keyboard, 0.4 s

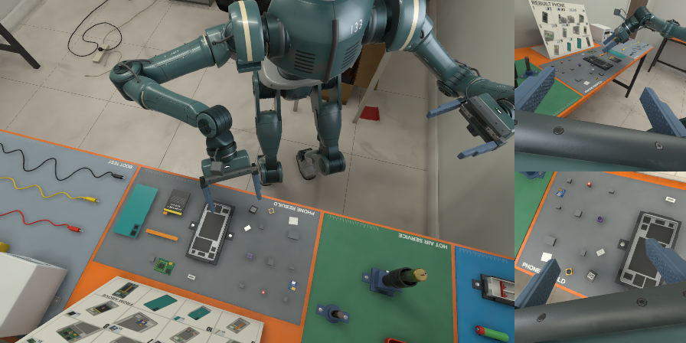R -71 653 237, 17 78 -60, -96 0 -27, 110. L 428 537 356, -95 12 -30, -30 3 95, 110. Base. Camera 797, -2 90 44, 100 2 0

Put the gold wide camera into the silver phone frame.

R> d26 f17 w4 x40
